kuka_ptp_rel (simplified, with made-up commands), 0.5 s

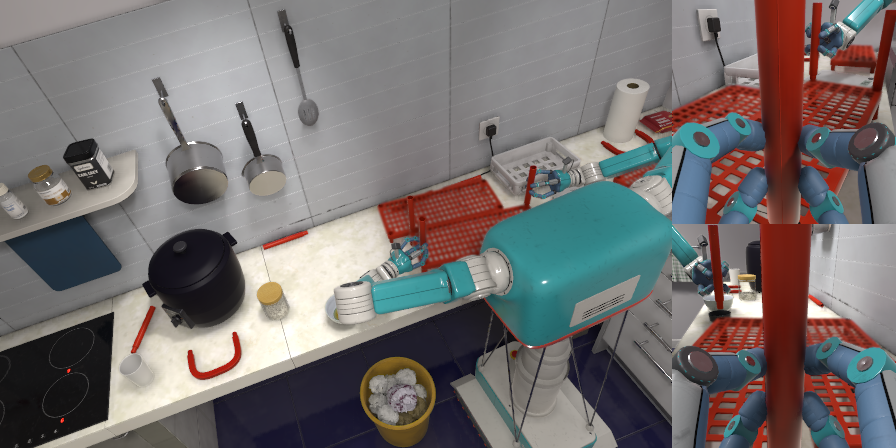R joints 52 82 -82 123 36 37 163, 374 -167 167, 23 97 4, 71 -14 -69, 25, tips 0 -19 122, 20 0 123, 0 20 122, -19 0 122. L joints 29 103 -70 124 -152 -53 -13, 317 284 162, 29 -96 -1, -68 -22 70, 24, tips 0 18 122, 20 0 122, 0 -20 122, -19 0 122. Torso joints 416. Base. Camera -585 718 1297, 70 -14 -70, -35 -92 -17

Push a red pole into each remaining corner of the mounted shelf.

R: PTP_REL {A1 -0.70, A2 -0.94, A3 -0.21, A4 -0.91, A5 -0.28, A6 0.30, A7 -0.64}
R: GRIP(10.3)
L: GRIP(9.6)
